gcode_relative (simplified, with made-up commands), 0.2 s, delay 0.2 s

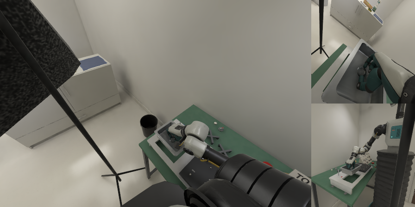R 318 -310 936, 1 0 -100, 99 16 1, 17, tips 17 24 107, 17 67 108, 6 45 63, -10 43 56, -22 41 51. Base. Head -30 44. Camera 59 -47 1568, 62 -36 -69, -50 -87 0

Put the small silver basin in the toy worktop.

G91 G1 X0.6 Y0.6 Z-8.5 A0.0 B0.0 C0.0 S1.9
